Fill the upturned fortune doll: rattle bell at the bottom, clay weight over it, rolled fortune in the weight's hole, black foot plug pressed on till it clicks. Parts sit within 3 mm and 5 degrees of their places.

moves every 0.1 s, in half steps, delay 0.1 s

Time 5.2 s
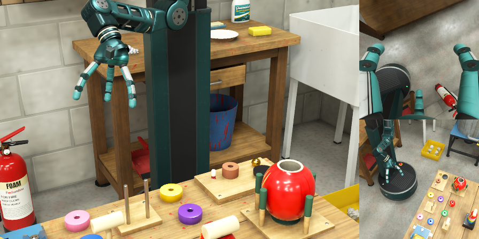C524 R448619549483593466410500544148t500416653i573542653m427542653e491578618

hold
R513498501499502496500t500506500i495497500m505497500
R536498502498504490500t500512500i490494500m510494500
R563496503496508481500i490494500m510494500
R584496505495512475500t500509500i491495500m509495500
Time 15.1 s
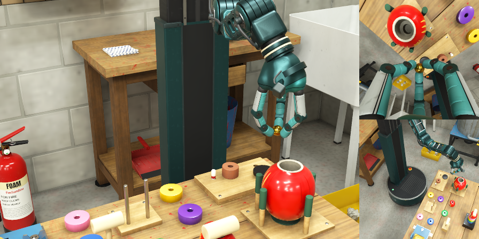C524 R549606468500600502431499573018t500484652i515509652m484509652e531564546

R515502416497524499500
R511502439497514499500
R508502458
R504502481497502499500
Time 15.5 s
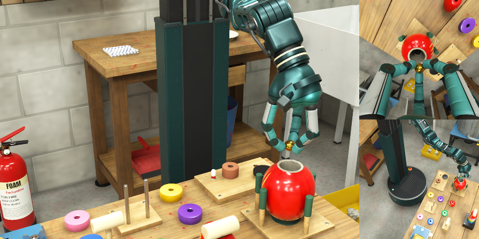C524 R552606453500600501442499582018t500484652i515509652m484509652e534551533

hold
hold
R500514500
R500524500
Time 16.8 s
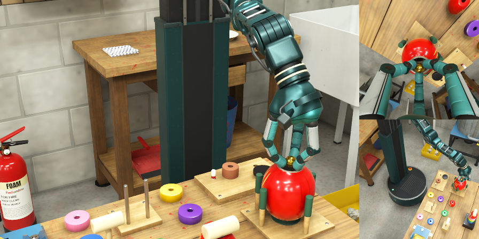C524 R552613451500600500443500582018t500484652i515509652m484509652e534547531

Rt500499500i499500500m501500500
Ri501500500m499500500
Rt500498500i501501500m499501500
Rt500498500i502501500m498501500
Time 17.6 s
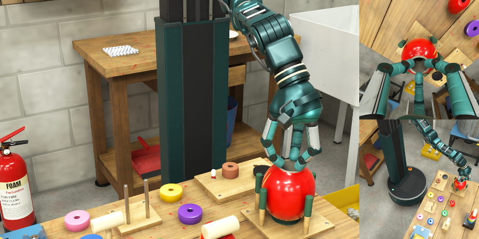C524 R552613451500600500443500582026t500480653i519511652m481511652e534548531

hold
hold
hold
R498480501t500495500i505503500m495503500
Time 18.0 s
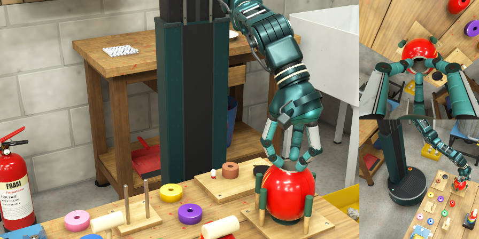C524 R552613451500600500443500582028t500477653i519511652m481511652e534548531

R496464508500498500500t500489500i510506500m491505500
R479462529500490500500t500490500i509505500m491505500
R461476556501480502500
R449488574501470502500
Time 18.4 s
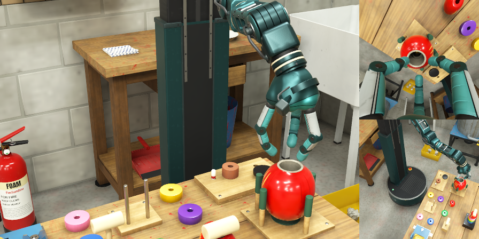C524 R550607455500600500439500580047t500467653i527516652m473516652e533551533

R447498578501464502500
R447508578502460499500
R448516575502458499500
R451526573503458501500
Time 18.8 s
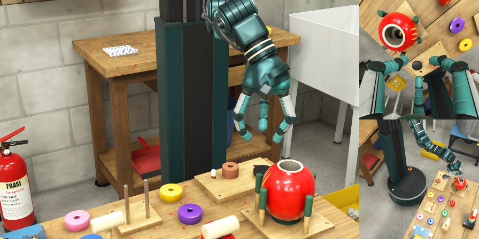C524 R540607471500600499421501562050t500467653i529516652m471517652e527563545

R453536569503460501500
R457548564503460501500
R461560556502460499500
R471572542502462499500
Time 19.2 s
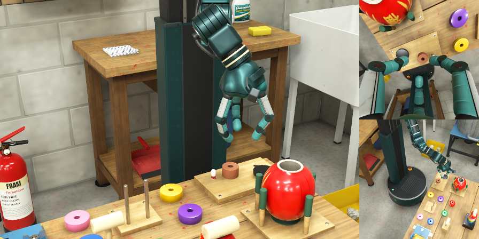C524 R531615485500600499407500537050t500467653i529516652m471517652e522570555

R481576528501466502500
R490564514501478502500
R495546506500488500500
R498524501500496500500
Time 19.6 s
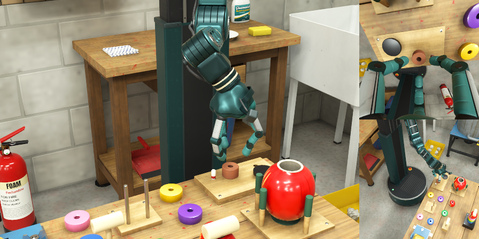C524 R527629490500600500402500518050t500467653i529516652m471517652e520572558

hold
hold
hold
R502512499
R502526499
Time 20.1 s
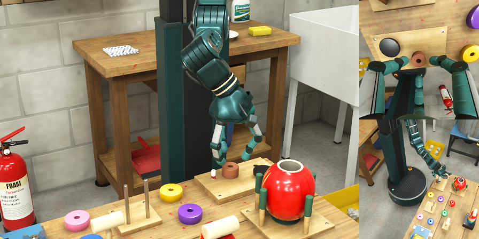C524 R527631490500600500401500516050t500467653i529516652m471517652e520571558

R502534499
R500532500
R500526500
R500520500
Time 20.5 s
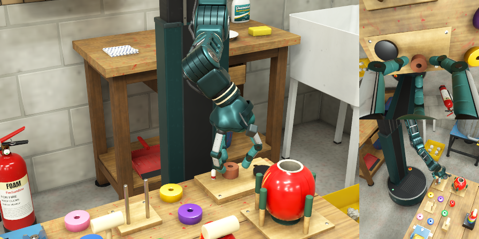C524 R527637490500600500401500516050t500467653i529516652m471517652e520571557

hold
hold
R500500500
hold
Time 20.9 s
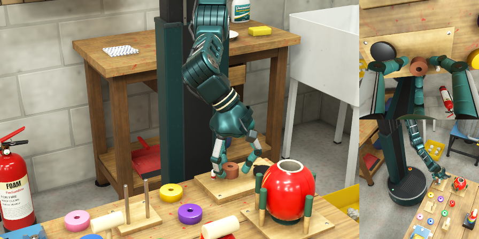C524 R527639490500600500401500517050t500467653i529516652m471517652e520571557

Rt500503500i498499500m502499500
Rt500505500i496498500m504498500
Rt500505500
Rt500505500i496498500m504498500
Rt500505500i496498500m504498500
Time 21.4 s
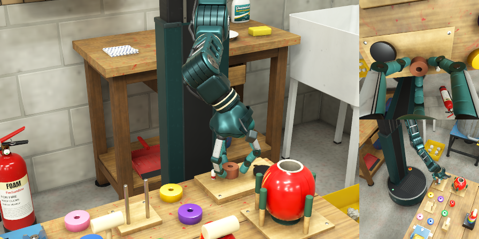C524 R527639490500600500401500517042t500471653i525515652m474515652e520571557

Rt500505500i496498500m504498500
Rt500501500i496498500m504498500
Rt500502499i499499499m502499499
Rt500507497i493496497m508496497
Rt500512495i487493494m513492494
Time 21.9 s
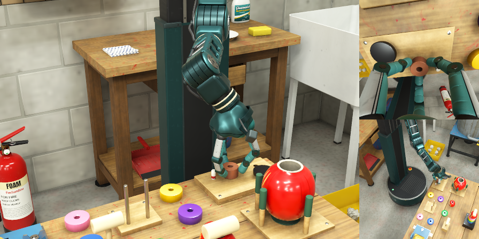C524 R527639490500600500401500517036t500474653i523513653m477514653e520571557

R500498500t500514494i484490492m517490492
R500488500
R500474500
R500458500500502500500i485491493
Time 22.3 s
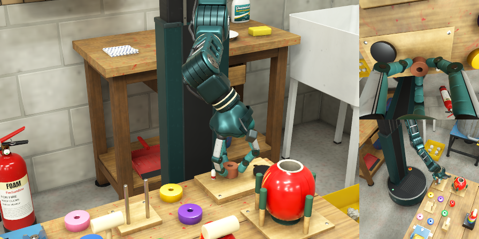C524 R527639490500600500401500517033t500476652i522512652m478513652e520571557

R502446499500508500500
R507430493500518500500
R511418485500528500500
R518416473500536500500
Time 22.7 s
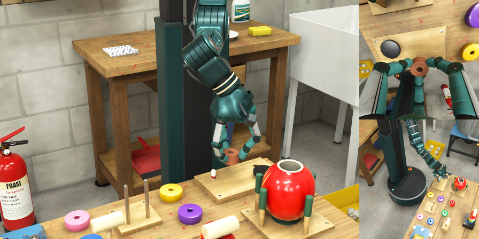C524 R528628489500600500403500522033t500476652i522512652m478513652e520572559

R525422463502538499500
R535434452502538499500
R541446440500538500500
R547464431500536500500
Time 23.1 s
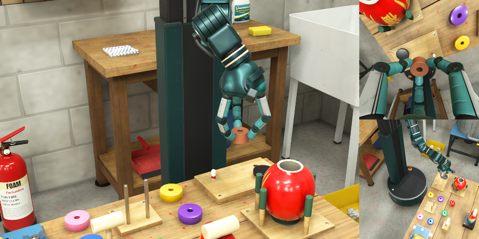C524 R532612482500600500412500547033t500476652i522512652m478513652e522569554

R549476427500536500500
R551488426498538501500
R551496426498538501500
R550500429497534499500
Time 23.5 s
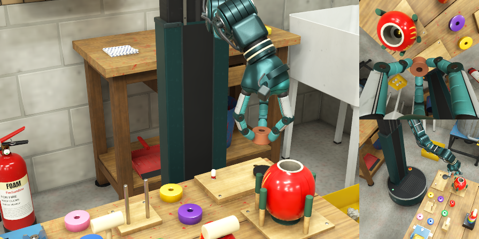C524 R542606467500600501427499568033t500476652i522512652m478513652e528562543

R546500434497528499500
R535502449497518499500
R524502464498508501500
R510502483
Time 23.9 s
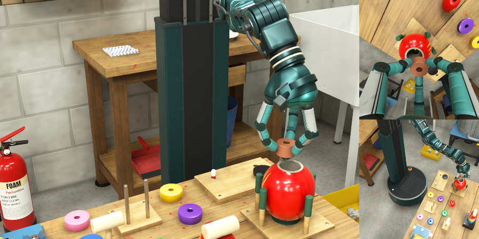C524 R551606454500600501442500581033t500476652i522512652m478513652e534551534

hold
R498500501
hold
R500502500
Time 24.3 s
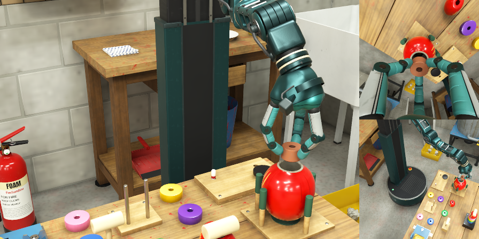C524 R552607452499600500443500582033t500476652i522512652m478513652e535548531

R500512500
R499522498
R499524498
R499520498
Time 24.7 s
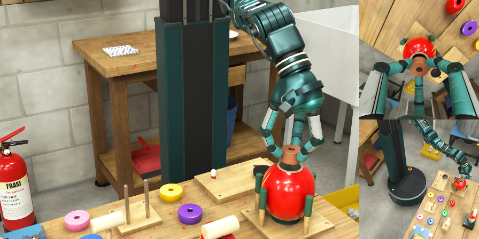C524 R552609451499600500443500582033t500476652i522512652m478513652e535548531

R500518500
R498516501
hold
R500502500
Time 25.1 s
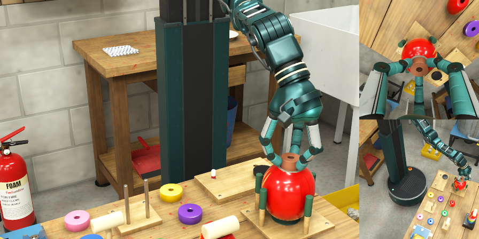C524 R552613451499600500443500582033t500476652i522512652m478513652e534548531

hold
hold
R500500500
hold
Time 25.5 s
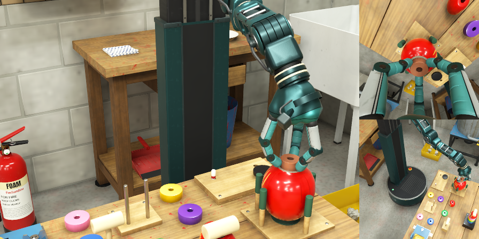C524 R552613451499600500443500582033t500476652i522512652m478513652e534548531

hold
hold
Rt500507498i491495497m509494496
Rt500501500i499499500m501499500
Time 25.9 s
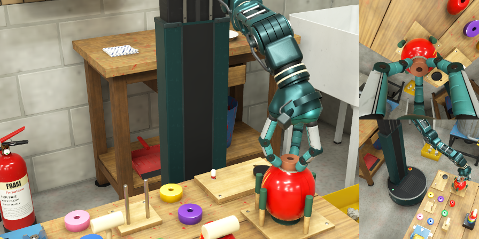C524 R552613451500600500443500582033t500476652i522512652m478513652e534548531

Rt500499500i501500500m499500500
Rt500499500i501501500m499501500
Rt500498499i502501499m498501499
Rt500498500m498501500
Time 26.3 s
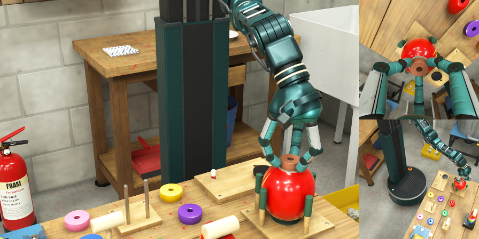C524 R552613451500600500443500582037t500474652i523513652m476514652e534548531

Rt500497500i502501500m497502500
Rm498501500
Rt500498500i502501501
hold
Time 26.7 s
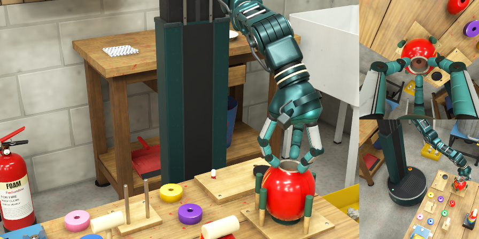C524 R552613451499600500443500582043t500470652i526515652m474515652e534548531

Rt500499500
hold
Rt500499500
R500492500t500505500i496498500m503498500
R498476501t500505500m508495500
R488466511i496497500
R468468532t500505500i496497500m504498500
